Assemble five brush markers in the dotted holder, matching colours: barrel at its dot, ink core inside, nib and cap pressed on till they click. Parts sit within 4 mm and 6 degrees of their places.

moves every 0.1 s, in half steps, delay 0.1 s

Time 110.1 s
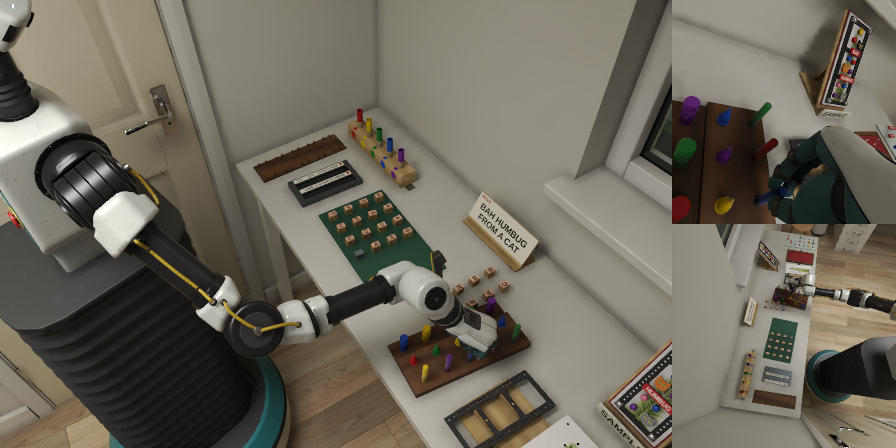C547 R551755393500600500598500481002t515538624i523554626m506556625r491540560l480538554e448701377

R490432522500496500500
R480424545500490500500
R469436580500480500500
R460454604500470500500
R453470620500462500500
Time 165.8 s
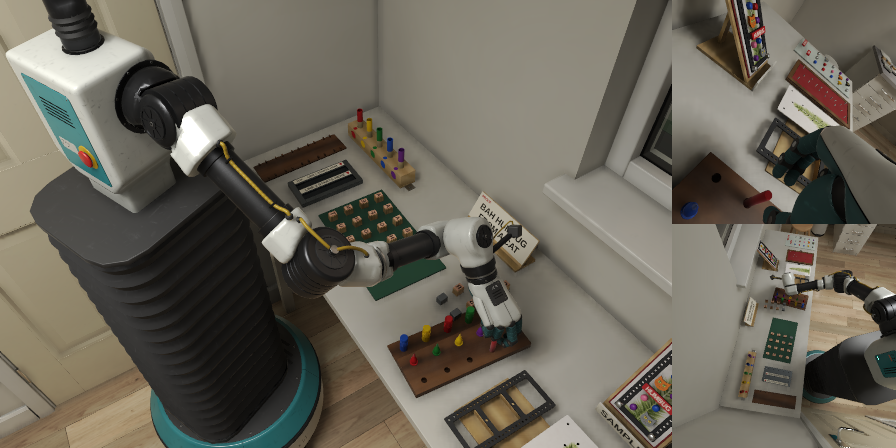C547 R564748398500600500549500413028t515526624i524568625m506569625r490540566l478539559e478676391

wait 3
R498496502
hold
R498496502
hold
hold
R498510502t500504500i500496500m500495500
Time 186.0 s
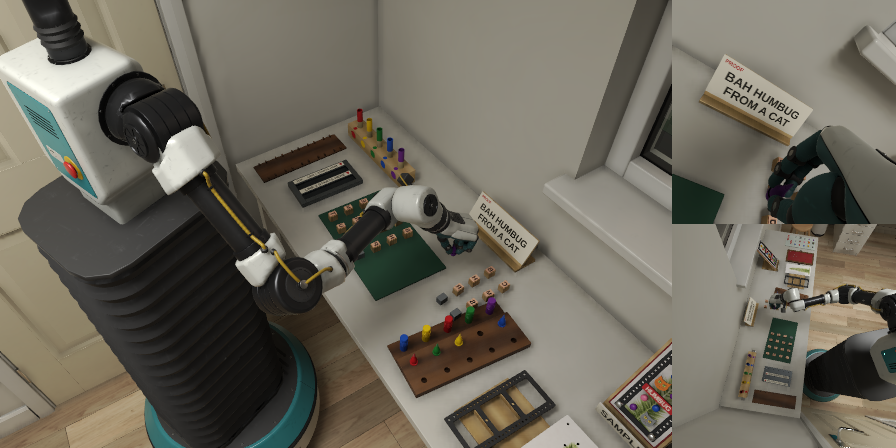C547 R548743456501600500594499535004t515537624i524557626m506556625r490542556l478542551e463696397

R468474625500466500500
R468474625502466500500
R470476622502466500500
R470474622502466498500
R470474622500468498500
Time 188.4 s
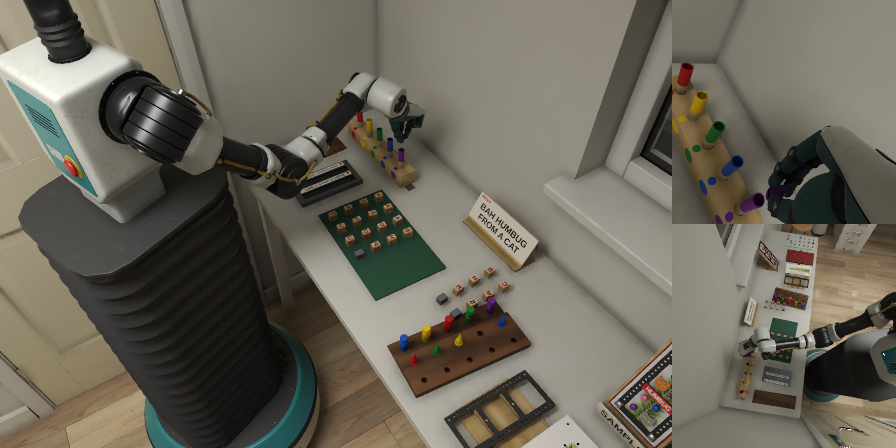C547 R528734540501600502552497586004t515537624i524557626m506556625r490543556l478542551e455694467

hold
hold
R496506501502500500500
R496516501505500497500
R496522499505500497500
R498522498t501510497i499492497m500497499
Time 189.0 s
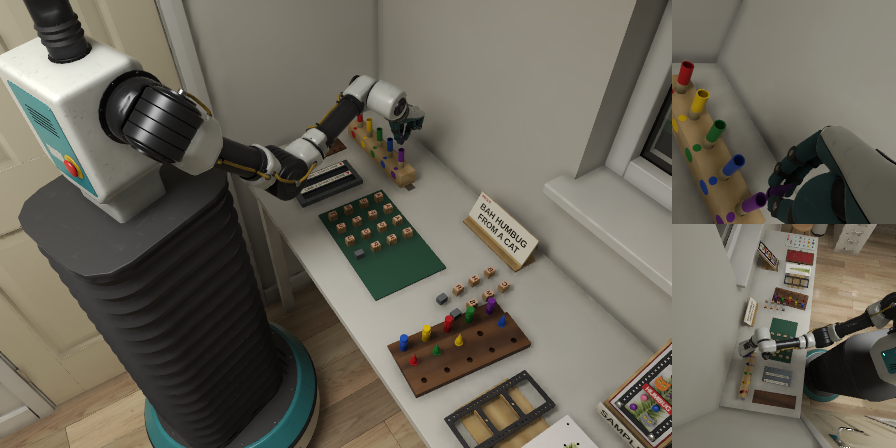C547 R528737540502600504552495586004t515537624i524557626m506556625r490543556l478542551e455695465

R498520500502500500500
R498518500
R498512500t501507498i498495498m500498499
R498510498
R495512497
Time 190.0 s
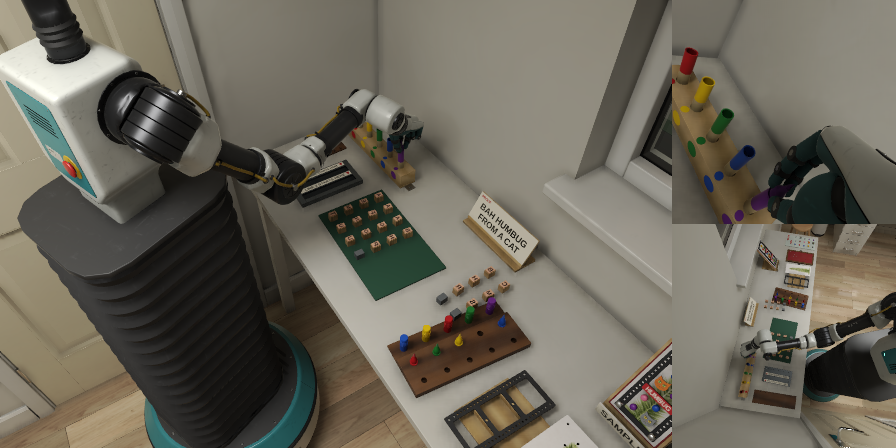C547 R528743540504600506551493585004t515537624i524556625m506556625r490543556l478542551e454696465

hold
R495506497t501506499i499497499m500499500
R495500497t500500501i500501500m500501500
R496494499t500498500i500503500m500503500
Rt500496500i500504500m500505500
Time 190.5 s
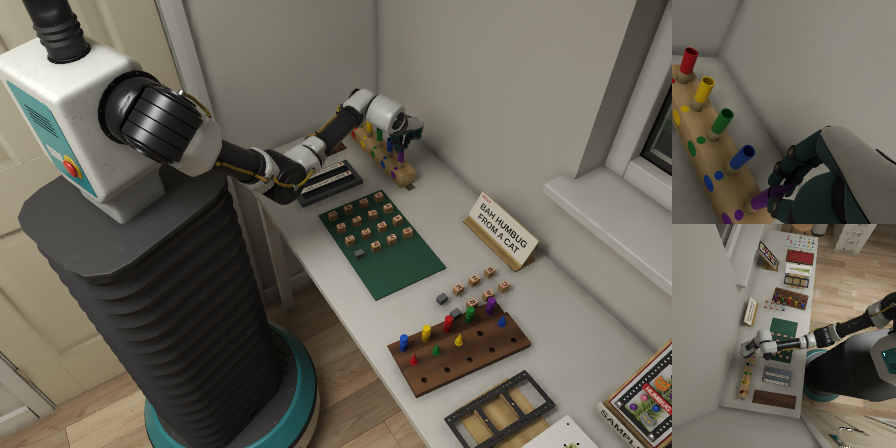C547 R528743540503600506551494586007t515535625i525558625m506557625r490543556l478542551e454696465

R498484500t500490499i501511500m500511500r500499502l500499501
R498470500t500489499i499512500m500512500r501497503l501497503
R500452490t500492500i499509500r500499505l500499504
R507442472i499503500m500503500r500499504l501499503
R517452443500504500500r500501505l500501504
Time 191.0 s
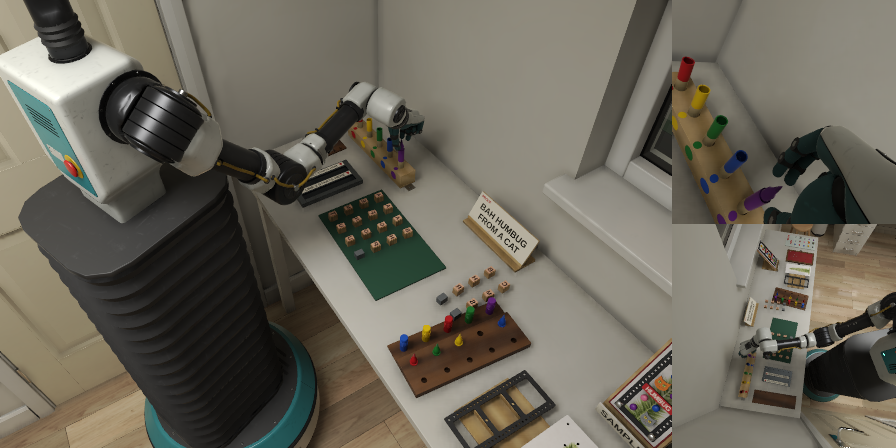C547 R529735537503600506552494585031t514524624i524570625m506570625r490541560l478540555e455696463

R529476413500508500500r500499505l501499504
R535498389498514500500r500499504l501499504
R539510382498518502500r500500502
R539516382498522502500r500500501
R539518382498522502500
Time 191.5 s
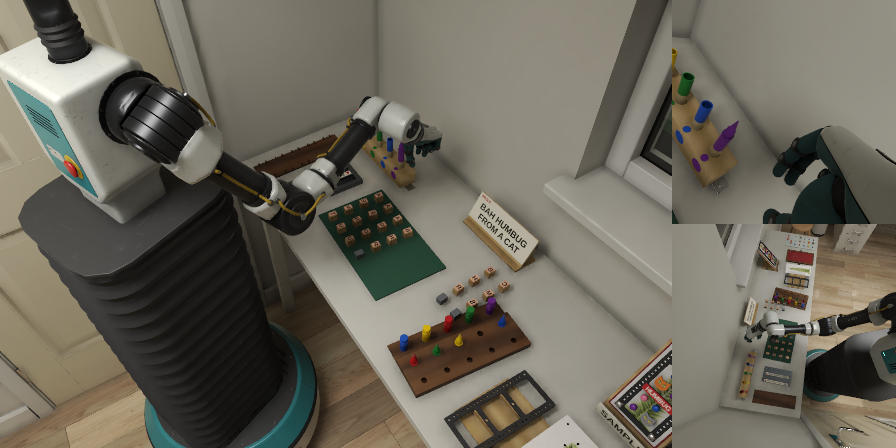C547 R538734511503600504562495578031t514524625i524570625m506570625r490541566l479539559e460702442

R538518384498522502500
R539518382498522500500
R539518382498524500500
R539516382498524500500
R539516382498522502500
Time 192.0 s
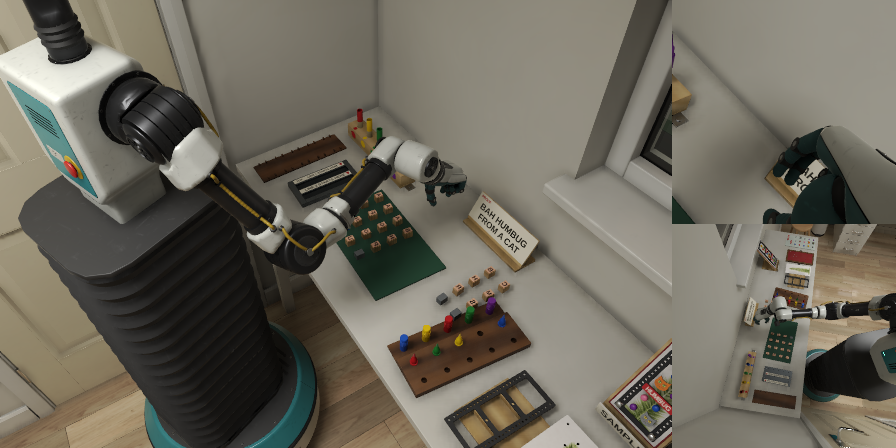C547 R549740481502600503577497564031t514524625i524570625m506570625r490540566l479539559e465699416

R539518382498522502500
R540518384498522500500
R539518382498524500500
R539516382498524500500
R541516382498522500500
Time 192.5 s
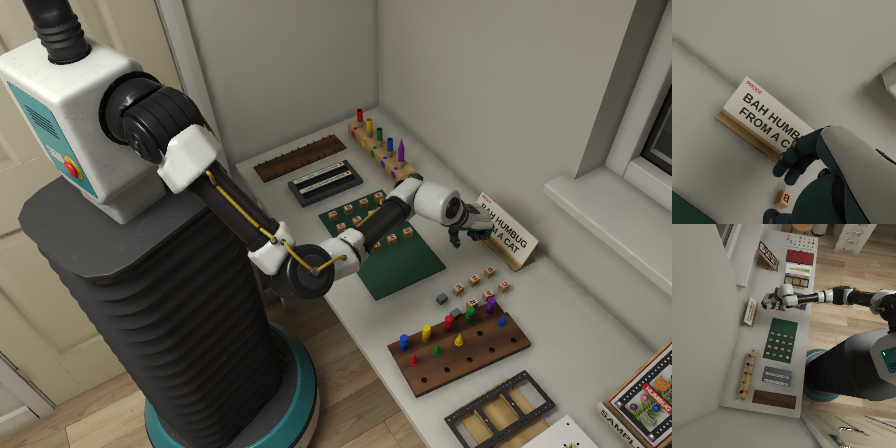C547 R559745450501600501588499547031t514524625i524570625m506570625r490540566l479539559e470689394

R540518384498520500500
R540518384498520500500
R539518388498516500500
R534518397498510500500
R527520419498506500500
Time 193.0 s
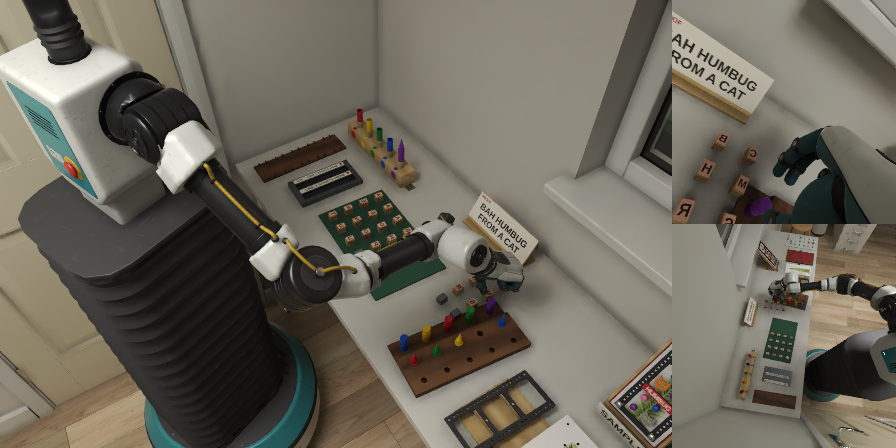C547 R570751421500600500594500534031t514524625i524570625m506570625r490540566l479539559e473680386

R516522448
R505516476
R499508494
hold
hold
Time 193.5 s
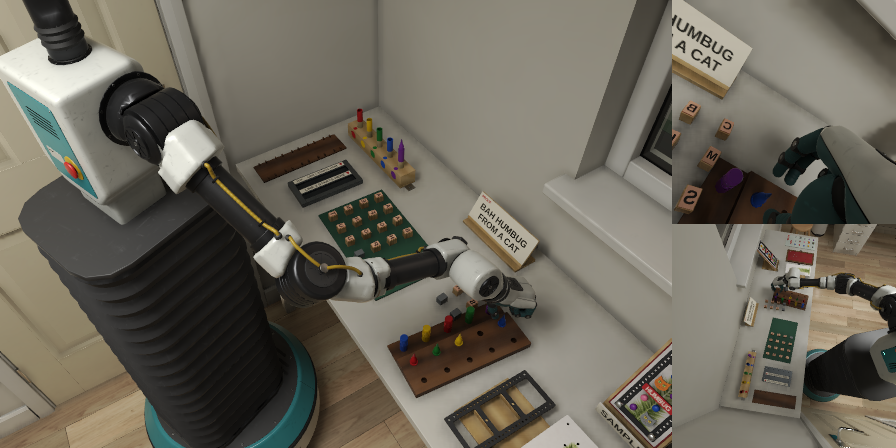C547 R572755413500600500595500532031t514524625i524570625m506570625r490540566l479539559e474680388

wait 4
R496494503
hold
hold
hold
R498516500t501506500i500495500m500496501
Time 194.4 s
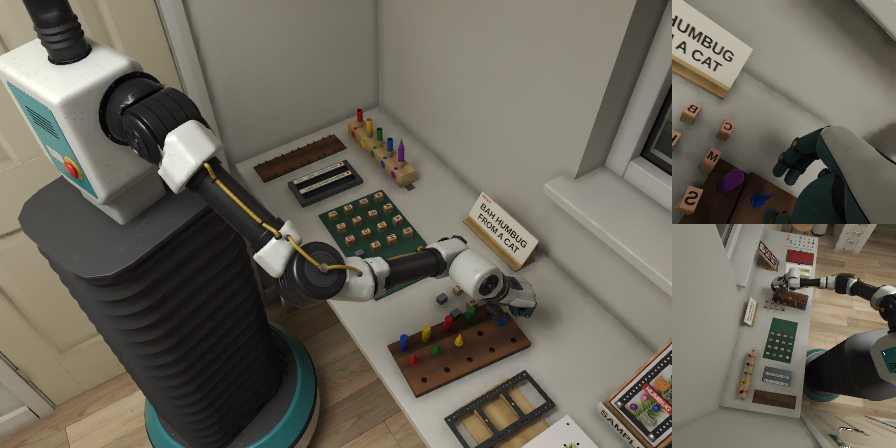C547 R572755413500600500595500532031t514524625i524570625m506570625r490540566l479539559e474680388

R500534502
R498546502t500506500i500495500m500496500
R498542502t500505500i500495500m500494500
R496526503t500504500i500495500
Rt500505500i500495500m500495500
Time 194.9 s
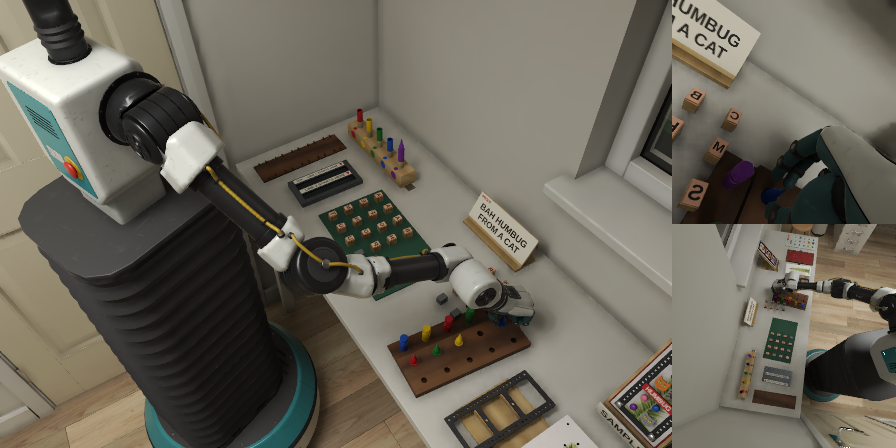C547 R573764413500600500595500532016t515531625i524563625m506563626r490540566l479539559e476685397

R496496501t500505500i500495500m500494500
Rt500505500i500495500m500494500
Rt500500499i500495500m500494500
Rt500500499i500494500m500499499
R496496501t500505498i499499499m500498498
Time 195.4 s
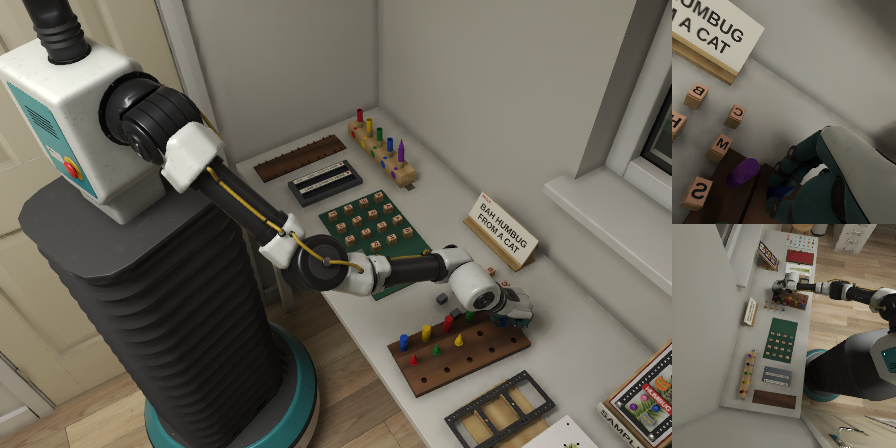C547 R573765413500600500595500532007t515534625i524556626m506556626r490540566l479539559e475685398

Rt501511498i499499499m500497498r500500499l500500499
Rt501512497i499499498m500496498r500500497l501500497
Ri499496498m500495498
Rt501508498r500500497l501501497
R496484501r500500497l500500497
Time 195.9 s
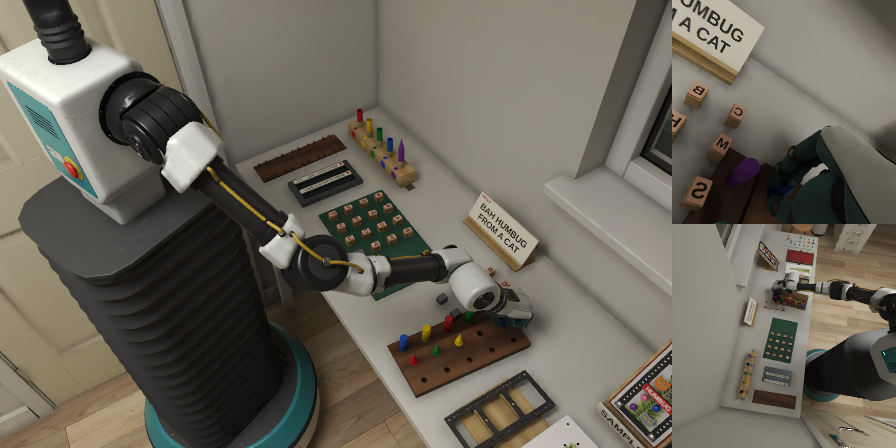C547 R573765413500600500595500532005t515537624i524556625m507557626r490540563l479539557e475685397

R496466503
R491444516500498500500i499496499r500500497l500500498
R482428540500496500500
R469428571500490500500t500509497r500501497l500501498
R461444600500486500500t500510497m499494498
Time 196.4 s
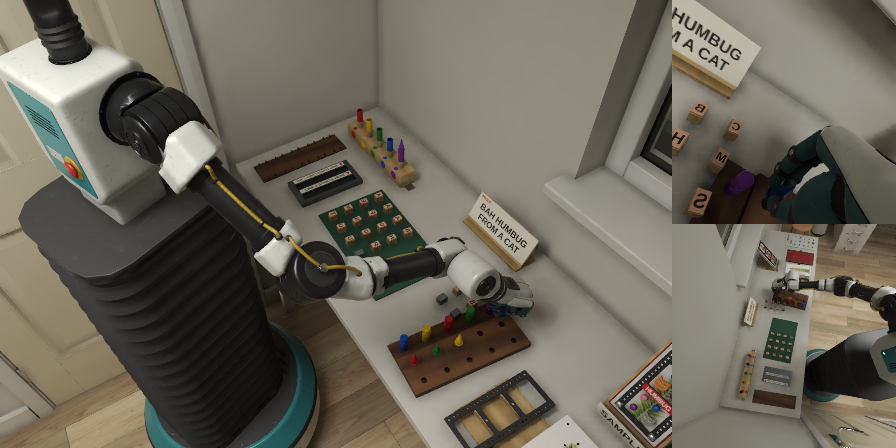C547 R571754419500600500594500534005t515536625i524556625m507557626r490540559l479539553e473681387

R456462617502480500500t501511496i499495498
R453470624502474500500t501509497r500501499l500501499
R453472622500472500500t500508498i499496499m500495498
R453472622500470500500r499501499l500501499
R453472624502468500500r499501499
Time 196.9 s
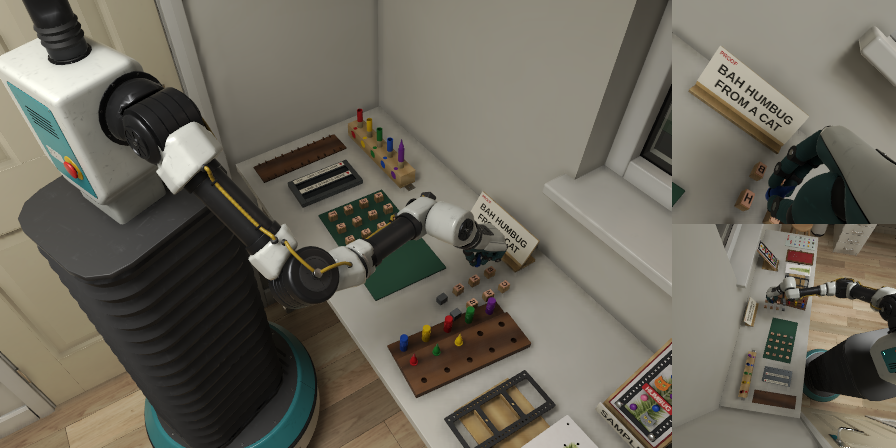C547 R559745448501600500585499552005t515536625i524556625m506557626r490542557l478541552e470688394

R455472621502468500500
R455472621500470500500
R453472620500470500500
R453470622502468500500
R453470622502468500500
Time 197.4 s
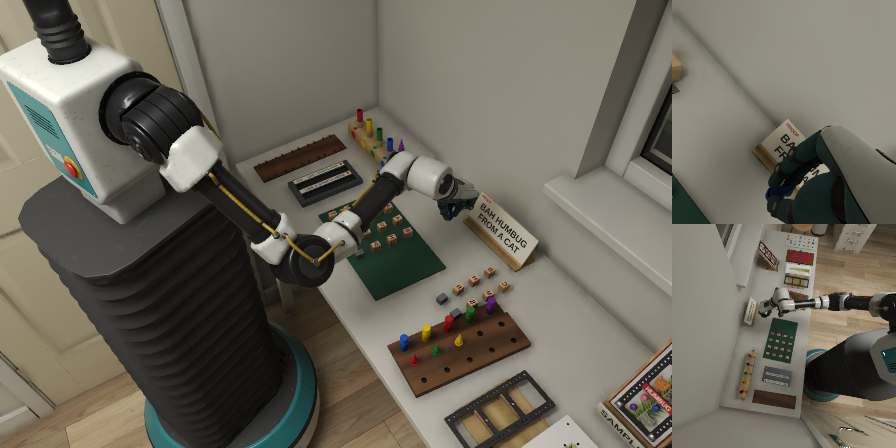C547 R548738479501600501567499574005t515536625i524556626m506557626r490542556l478541551e468698415

R453472622502470500500
R453472620500470500500
R453472622500470500500
R455470619500470500500
R453472620502470500500
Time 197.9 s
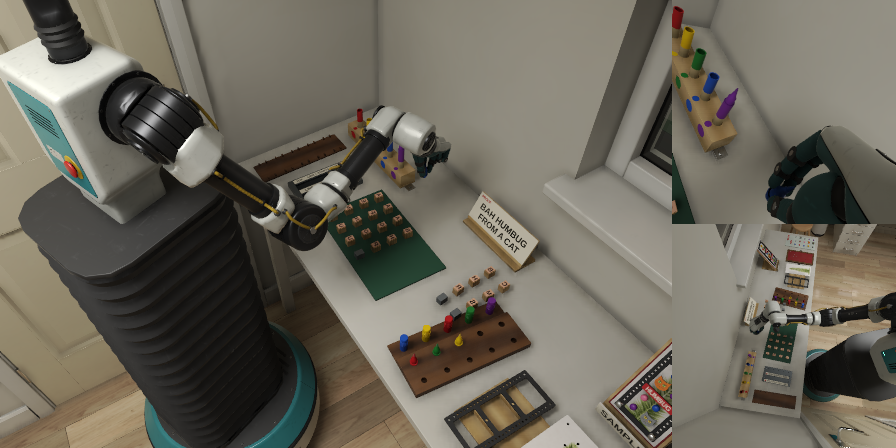C547 R536731513501600501543498590005t515536625i524556626m506557626r490542556l478541551e464699444

R453470622502470500500
R453472620500472500500
R453474620500476500500
R457488609502484498500
R465510589502490498500
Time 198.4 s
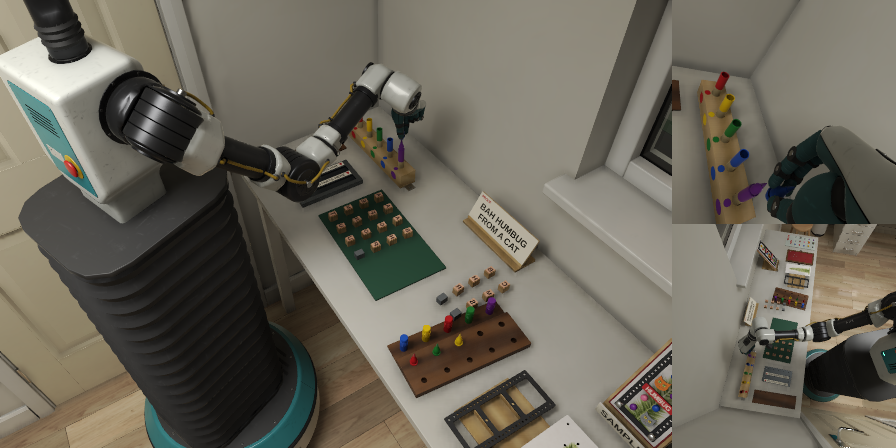C547 R525726542500600502522498597005t515536625i524556626m506557626r490542556l478541551e461689469

R473530558t500511496i499495498m500494497
R487536527t501512496
R495530507r500501499
Rt500508498i499496499m499495498
hold
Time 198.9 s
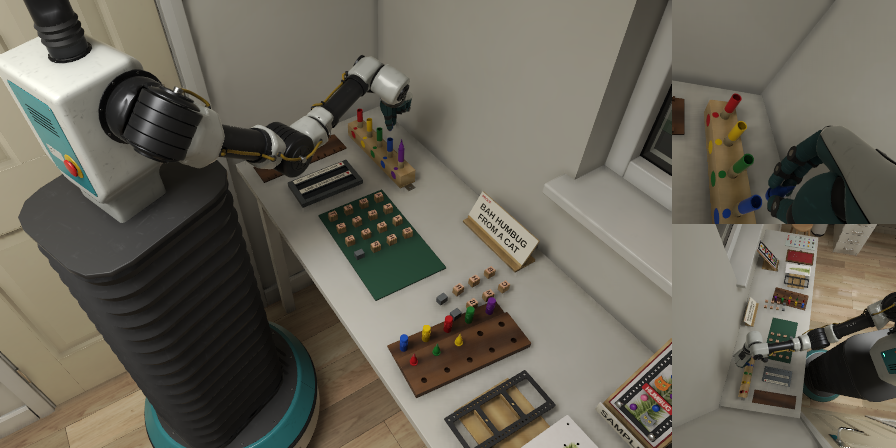C547 R522734552501600502519498598004t515537625i524556625m507557626r490543556l478541551e459686475

R496496499
Rt500509497
R496498499
R496508501
R496518501500500498500
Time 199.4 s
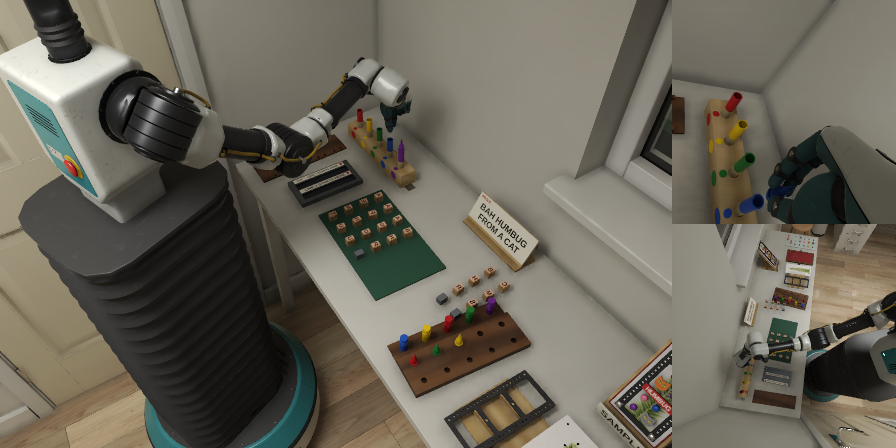C547 R521734552501600502519497598005t515537625i524556626m506557626r490543556l478541551e459686475

R496522501
R496524499499500496500
R496522499
R496518499
R498510500
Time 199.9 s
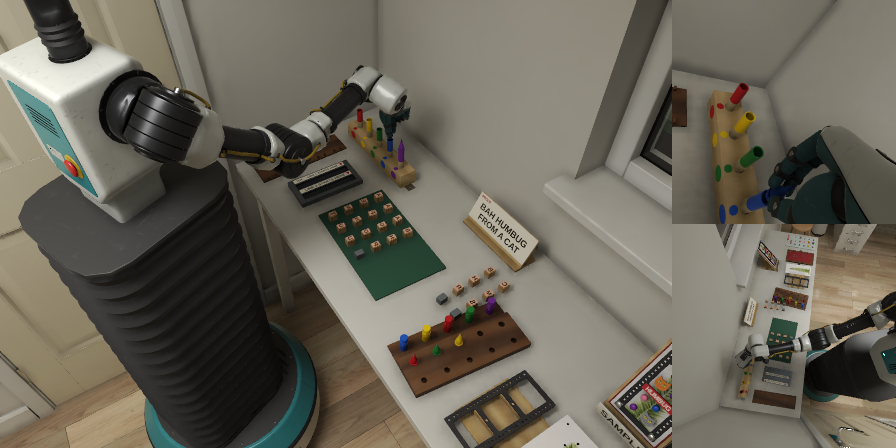C547 R521740552503600502519498598005t515537625i524556626m506557626r490543556l478541551e458687475

R498508500
R498512498
R495516497
R495514495
Rt501511497i499496498
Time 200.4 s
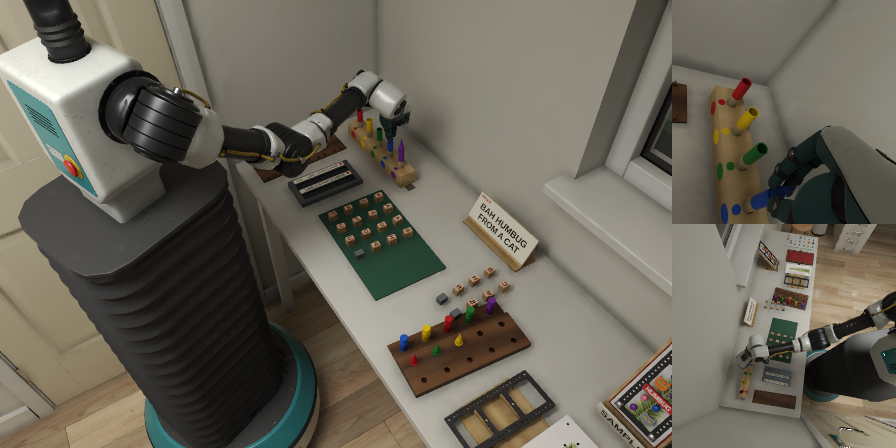C547 R521743552503600503519497598004t515536625i523555626m506556625r490543556l478541551e458686475

R495512495t501512496i499495498m500495498
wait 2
R496504499t500506498i500498499m500497499
R496496501t500499500i499500500m500500501
R496494501t500498500i500502500m500502500
R496490501t500496500i500504500m500505500
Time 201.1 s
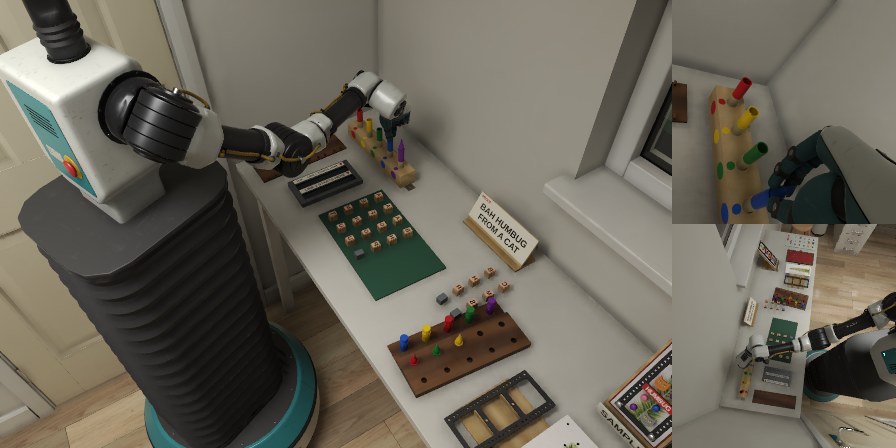C547 R521743552503600502519497598006t515535625i523556625m506556625r490543556l478541551e459686475

R496476499t500490500i500511500m500511500r500499502l500499502
R497458496500498500500t500489500i500514500m500513500r500497503l501497503
R497436484t500492500i500510500m500509500r500499505l501498505
R497424466500494500500i500504500m500503500r500499503
R498438431498488500500r500501504
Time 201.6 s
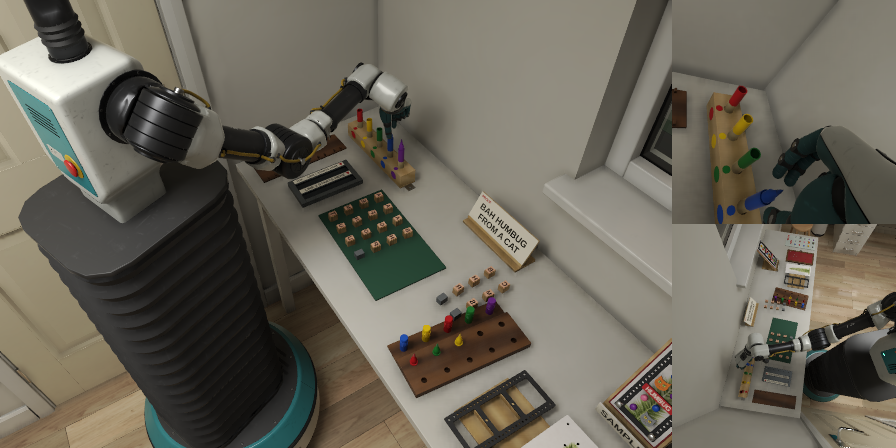C547 R521731549503600502517497598031t515524625i524570625m506570625r490541561l479539555e458688473

R498466400498480500500r500501503l500500502
R498494380498470500500r500501503
R499510372500462502500r500500502l500500502
R500516369498456502500
R498518370498452500500t500501500r500499501l501500502
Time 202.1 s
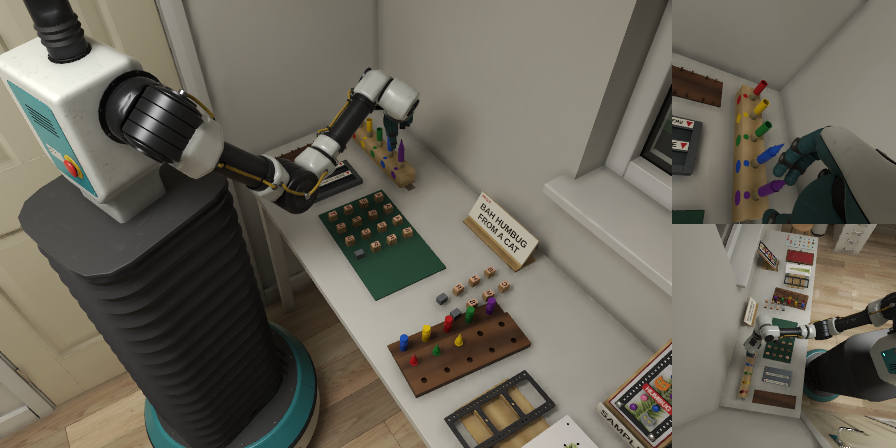C547 R521729524502600502495498600032t515523625i523570625m506570625r490542564l478539558e464698448

R498516370498452500500r500499501
R498518370498452502500
R500518367498450502500r500499501
R498518370498452502500
R500516367500452500500
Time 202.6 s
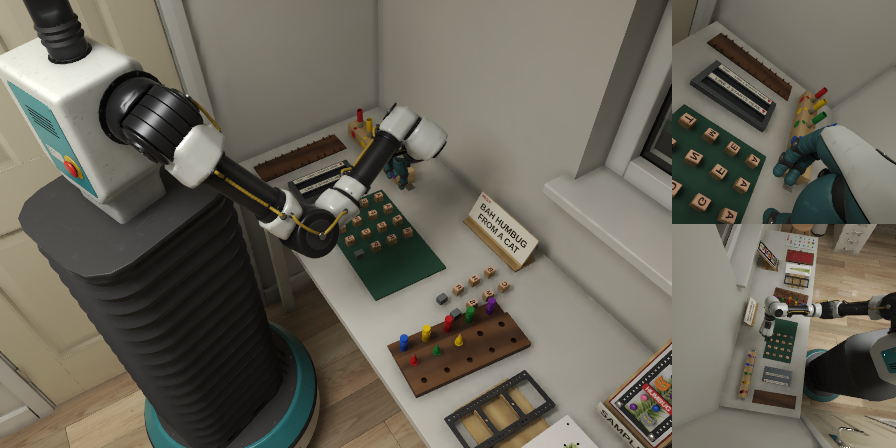C547 R521734491502600501454499589031t515524625i523570625m506570625r490540566l479539560e473694419

R500516367500452500500
R500516367498452502500
R498516370498452502500
R499516372498452500500
R498518370498452500500
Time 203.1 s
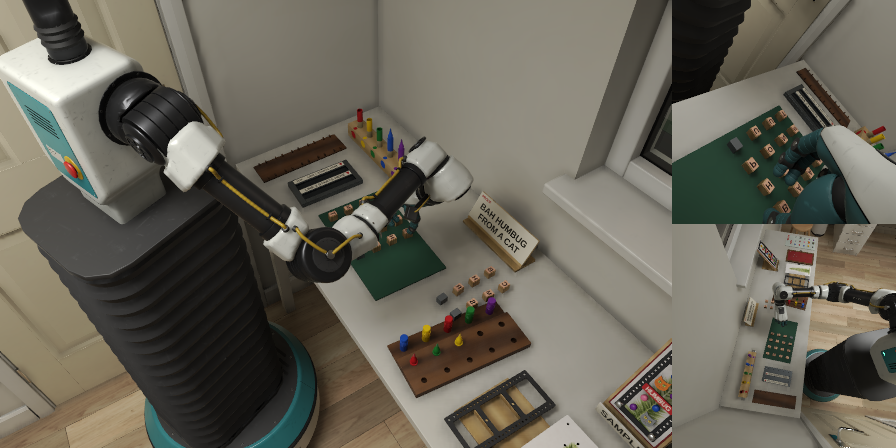C547 R521739457501600502421499562031t515524625i523570625m506570625r490540566l479539560e478683398

R498516370498452500500
R499516374498452500500
R499516374498452500500
R499516374498454500500
R499516374498460500500
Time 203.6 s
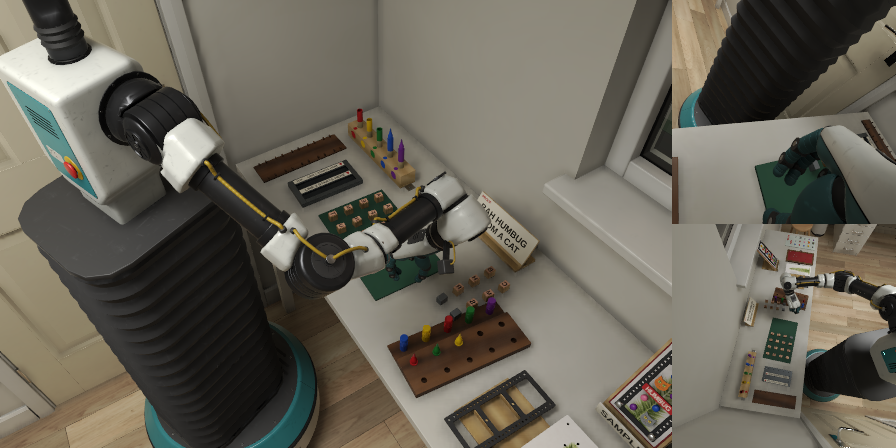C547 R522744421500600501402500520031t515524625i523570625m506570625r490540566l479539560e478674386

R498516376498468500500
R497522384498478500500
R498528396498486498500
R499534433500492498500
R498532468
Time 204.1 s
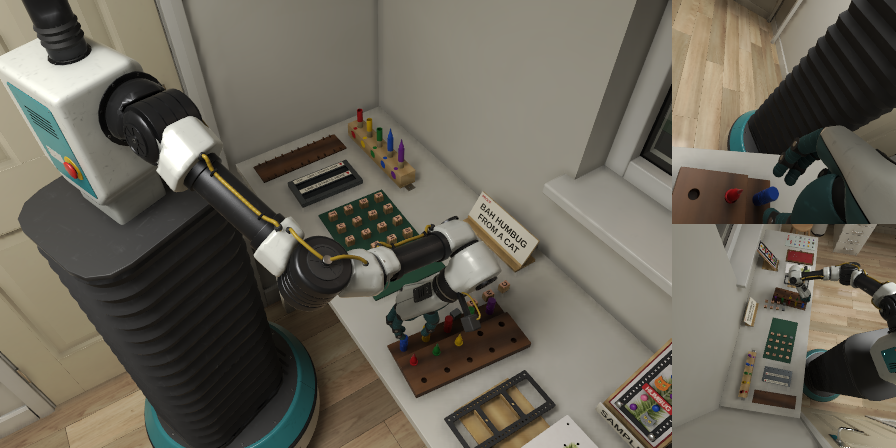C547 R522751395500600500400500503031t515524625i523570625m506570625r490540566l479539560e477670380

R497520495
hold
hold
hold
R498514502t500506500i500495500m500495500
